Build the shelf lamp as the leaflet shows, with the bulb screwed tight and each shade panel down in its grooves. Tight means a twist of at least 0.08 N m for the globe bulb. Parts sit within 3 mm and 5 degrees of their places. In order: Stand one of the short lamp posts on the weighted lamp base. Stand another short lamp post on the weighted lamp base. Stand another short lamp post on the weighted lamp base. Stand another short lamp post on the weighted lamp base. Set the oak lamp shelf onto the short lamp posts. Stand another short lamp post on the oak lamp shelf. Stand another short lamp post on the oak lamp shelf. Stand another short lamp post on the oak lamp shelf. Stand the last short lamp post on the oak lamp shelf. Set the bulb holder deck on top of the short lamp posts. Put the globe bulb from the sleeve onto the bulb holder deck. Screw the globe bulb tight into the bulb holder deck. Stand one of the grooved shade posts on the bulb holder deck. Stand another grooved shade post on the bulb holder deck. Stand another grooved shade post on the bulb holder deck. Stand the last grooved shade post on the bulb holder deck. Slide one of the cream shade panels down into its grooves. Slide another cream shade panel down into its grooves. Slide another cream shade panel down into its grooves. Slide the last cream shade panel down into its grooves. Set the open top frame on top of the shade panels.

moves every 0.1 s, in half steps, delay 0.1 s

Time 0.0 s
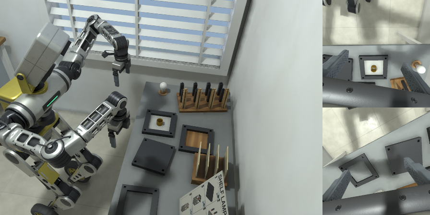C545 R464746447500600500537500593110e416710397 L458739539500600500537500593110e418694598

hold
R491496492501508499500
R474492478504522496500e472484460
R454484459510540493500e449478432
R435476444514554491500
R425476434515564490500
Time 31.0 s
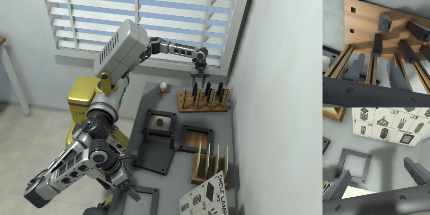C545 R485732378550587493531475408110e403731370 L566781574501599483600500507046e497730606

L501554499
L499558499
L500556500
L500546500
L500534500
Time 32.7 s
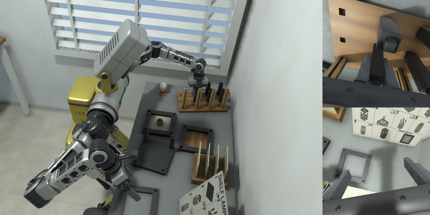C545 R485732379550587493531475408110e403731370 L566796573501599483600500507021e498734606

L500406500
L499392499
L497388494500502500500
L494390483500506500500
L488394472499512501500e518468490
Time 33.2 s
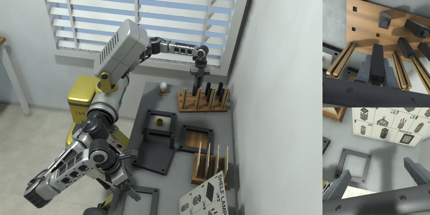C545 R485732378550587493531475408110e403731370 L566772573501599483600500506021e498728606

L479404452499522501500e524470487
L473418436500528500500e524476481
L465440417500536500500e528480477
L459458406500540500500
L456478401500544500500e529484472
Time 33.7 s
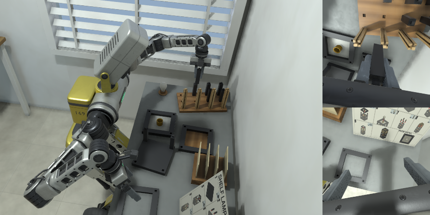C545 R485732378550587493531475408110e404731370 L559747556497598483598500481021e505721601

L456492398499546501500e533486468
Re499498501 L455502397499546501500e536490462
L455508397500544500500e537496458
L455510397500544500500e538490451
L455506397499546501500e538478445
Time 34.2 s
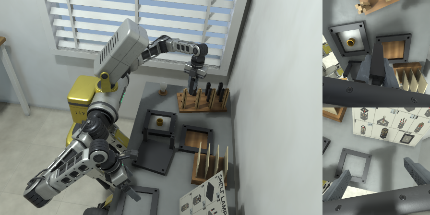C545 R485732378550587493531475408110e404731370 L548746529491599486582500443021e515718590

L456508398499546501500e539484438
L456510398500544500500e542496427
L456514398500544500500e540502420
L456516398499544499500e536500413
L456522401497544500500e530506413
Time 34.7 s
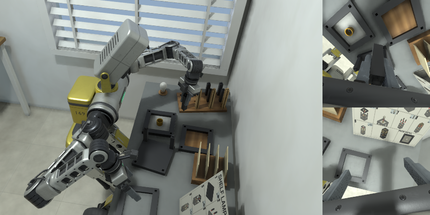C545 R485732378550587493531475408110e404731370 L537749504486599491555500417021e524715575

L458530402499542501500e524508410
L461538405500542500500
L461544405499542499500
L462552409499540499500
L464558413500538500500
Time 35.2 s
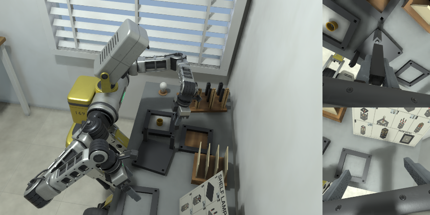C545 R485732378550587493531475408110e404731370 L525759475483598498514500401021e531720545

L465566417500536500500
L467570422499534499500e488526420
L468576426497532500500
L471578429497530500500
L476572436499528499500
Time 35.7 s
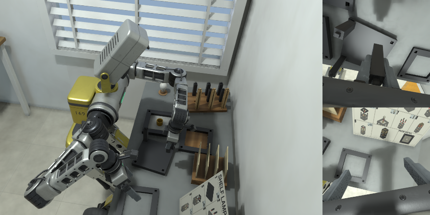C545 R485732378550587493531475408110e404731370 L517778454482598503482500402021e527728522

L479564447499524499500
L488548469500514500500
L497532489
L501516501
L501506501
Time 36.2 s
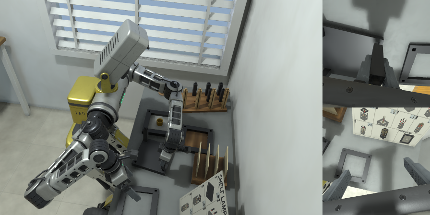C545 R485732379550587493531475408110e404731370 L513791444483598505468500405021e523734514

hold
hold
hold
L499504501
L499508501500502500500
L499512501
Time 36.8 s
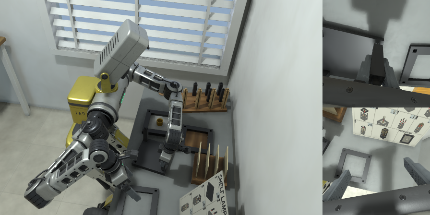C545 R485732378550587493531475408110e404731370 L513792445483598505468500405021e523735514

L499510501
L500510500
L500510500
L500512500
L500512500
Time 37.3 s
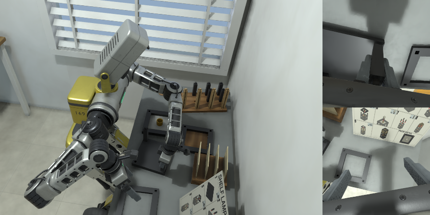C545 R485732378550587493531475408110e404731370 L513795445483598505468500405021e523736514

L500508500
hold
hold
L500502500500500500525
hold
hold
